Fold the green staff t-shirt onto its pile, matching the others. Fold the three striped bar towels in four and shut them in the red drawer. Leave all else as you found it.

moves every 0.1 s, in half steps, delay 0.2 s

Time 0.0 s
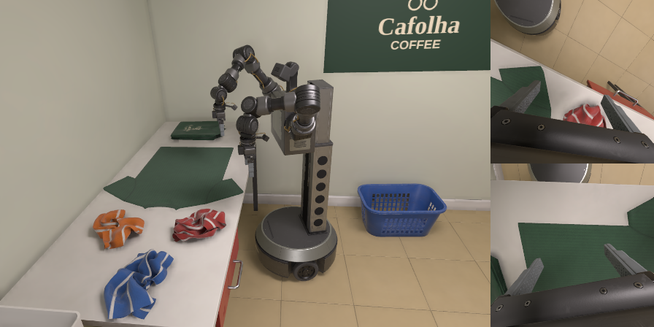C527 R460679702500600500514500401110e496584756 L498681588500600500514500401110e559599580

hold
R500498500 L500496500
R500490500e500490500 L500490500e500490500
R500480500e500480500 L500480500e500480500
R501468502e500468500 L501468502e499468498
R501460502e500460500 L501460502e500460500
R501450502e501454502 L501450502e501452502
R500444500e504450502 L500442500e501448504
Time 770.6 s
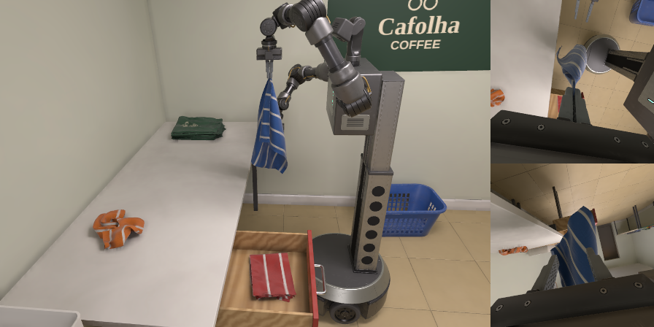C527 R534695694487537408599500486050e581624788 L526591642500600499599500485002e557520583

hold
R500500500
hold
hold
hold
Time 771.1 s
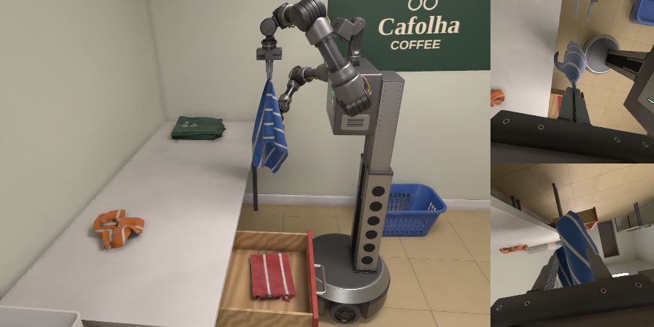C527 R534697695487536408599500486050e581624788 L526591642500600500599500485002e557520583

hold
hold
hold
hold
hold
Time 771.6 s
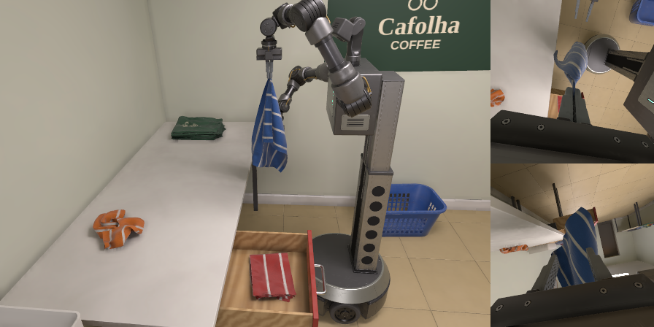C527 R534697695487536408599500486050e581624788 L526591642500600500599500485002e557520583

hold
hold
hold
hold
hold
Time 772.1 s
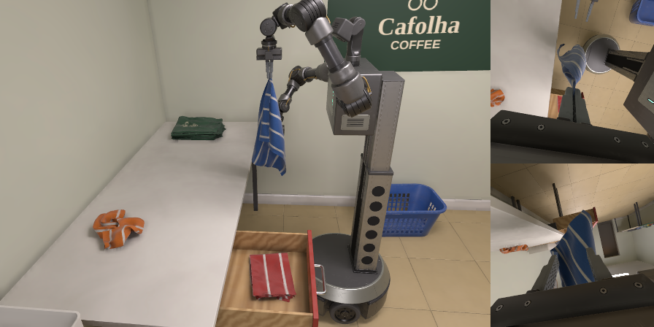C527 R534697695487536408599500486050e581624788 L526591642500600499599500485002e557520583

hold
hold
hold
hold
hold
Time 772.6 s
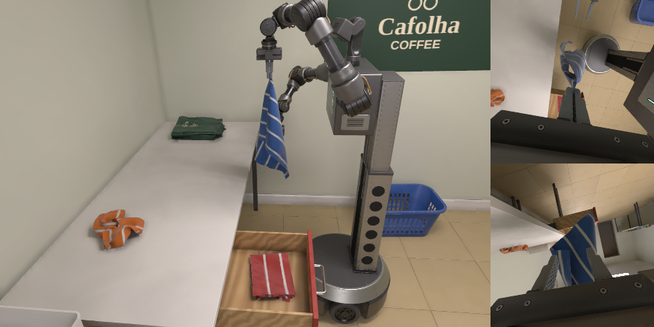C527 R534697695487536408599500486050e581624788 L526591642500600499599500485002e557520583

hold
hold
hold
hold
hold
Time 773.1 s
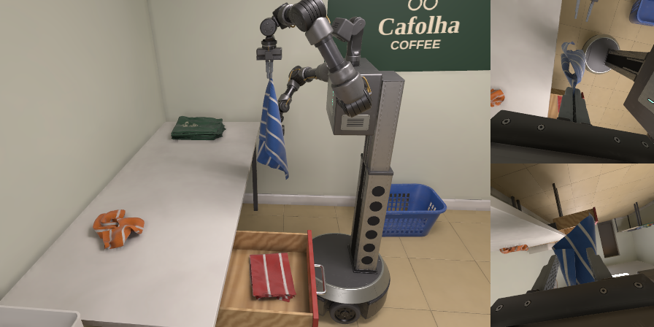C527 R534697695487536408599500486050e581624788 L526591642500600500599500485002e557520583

hold
hold
hold
hold
hold
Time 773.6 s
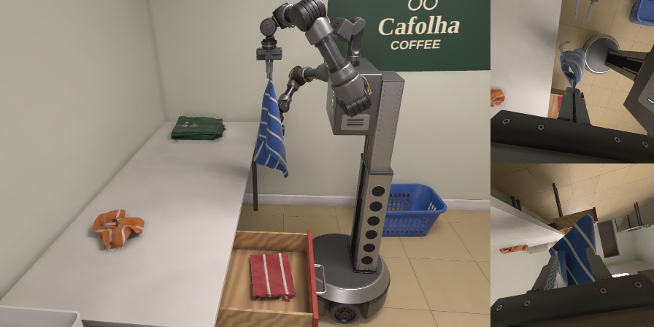C527 R534697695487536408599500486050e581624788 L526591642500600499599500485002e557520583

hold
hold
hold
hold
hold
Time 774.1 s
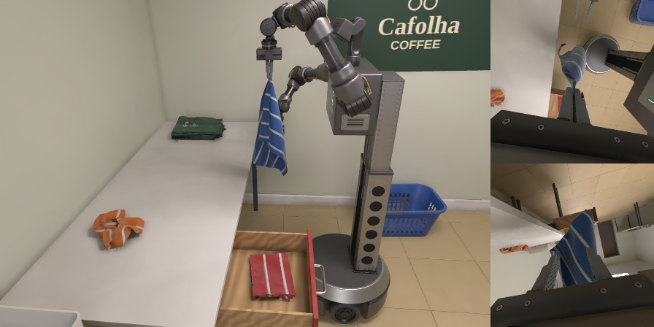C527 R534697695487536408599500486050e581624788 L526591642500600500599500485002e557520583

hold
hold
hold
hold
hold
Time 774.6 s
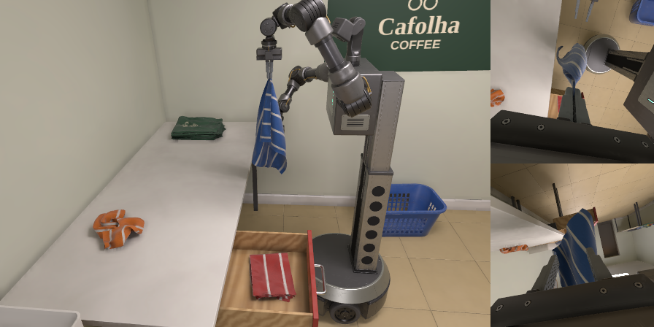C527 R534697695487536408599500486050e581624788 L526591642500600500599500485002e557520583

hold
hold
hold
hold
hold
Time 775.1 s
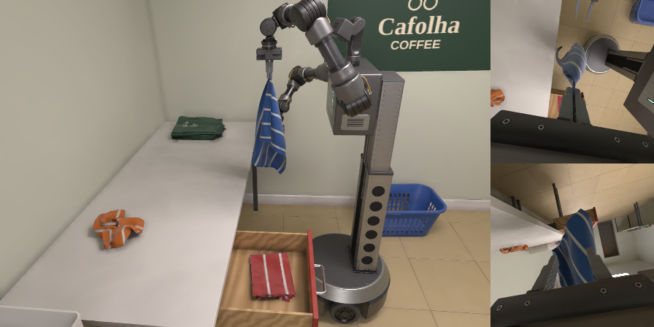C527 R534697695487536408599500486050e581624788 L526591642500600500599500485002e557520583

hold
hold
hold
hold
hold
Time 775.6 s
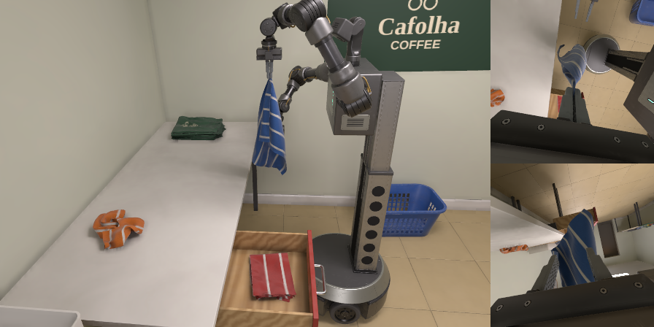C527 R534697695487536408599500486050e581624788 L526591642500600500599500485002e557520583

hold
hold
hold
hold
hold
